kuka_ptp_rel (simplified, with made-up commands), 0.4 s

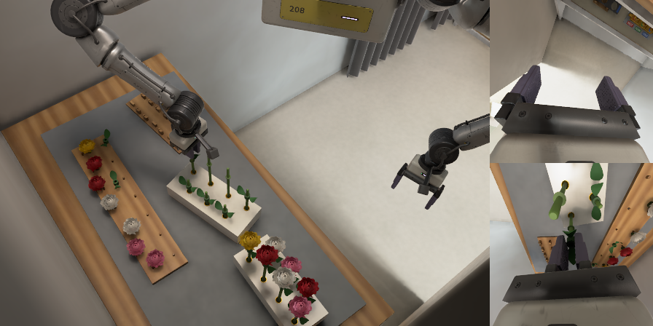R joints 68 61 -120 125 48 -59 14, 299 -289 1020, 0 0 -100, 91 -41 0, 15. L joints 46 71 -116 120 5 -39 71, 253 338 956, 31 -14 -94, -42 -91 0, 94. Torso joints 610. Base. Camera 1001 1 2131, -53 -10 -84, -22 98 2

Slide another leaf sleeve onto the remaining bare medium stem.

R: PTP_REL {A1 -3.62, A2 -2.14, A3 -0.05, A4 -4.50, A5 -2.31, A6 2.93, A7 0.43}
R: GRIP(29.8)
